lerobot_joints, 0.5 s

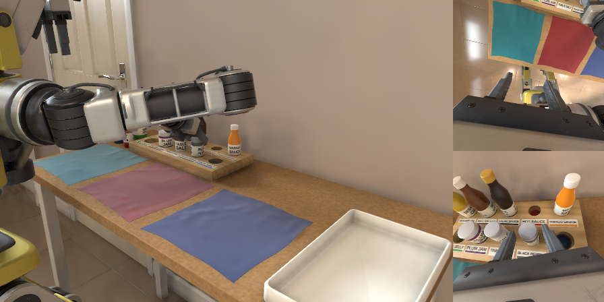R joints 100 46 -110 121 -143 68 90, 522 -151 91, 77 3 -64, 4 -100 0, 54. L joints 135 32 -78 104 136 -111 72, 274 103 364, 4 0 -100, -22 -98 -1, 65. Torso joints 333. Base. Camera -367 -769 426, 82 47 -33, 50 -87 0
{"right_j1.pos": 99.5, "right_j2.pos": 45.5, "right_j3.pos": -109.6, "right_j4.pos": 121.5, "right_j5.pos": -143.4, "right_j6.pos": 67.6, "right_j7.pos": 90.3, "right_grip.pos": 49, "left_j1.pos": 135.2, "left_j2.pos": 32.3, "left_j3.pos": -78.1, "left_j4.pos": 103.9, "left_j5.pos": 136.4, "left_j6.pos": -110.8, "left_j7.pos": 71.8, "left_grip.pos": 59, "t1.pos": 332.5, "forward.pos": 0.0, "left.pos": 0.0, "turn_left.pos": 0.0}

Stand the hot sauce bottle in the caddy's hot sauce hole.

{"right_j1.pos": 103.7, "right_j2.pos": 49.6, "right_j3.pos": -108.1, "right_j4.pos": 129.2, "right_j5.pos": -138.4, "right_j6.pos": 72.2, "right_j7.pos": 90.0, "right_grip.pos": 49, "left_j1.pos": 134.9, "left_j2.pos": 33.9, "left_j3.pos": -80.9, "left_j4.pos": 106.7, "left_j5.pos": 130.8, "left_j6.pos": -107.1, "left_j7.pos": 50.1, "left_grip.pos": 50, "t1.pos": 332.3, "forward.pos": -0.1, "left.pos": 0.0, "turn_left.pos": 0.0}
